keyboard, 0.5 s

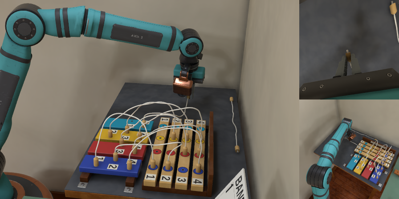R 152 586 1263, 5 99 16, 95 0 -30, 13. Base. Camera 642, 0 43 90, 100 0 0

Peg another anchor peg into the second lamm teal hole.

> a7 r46 s22 k9 q1 j2 x13
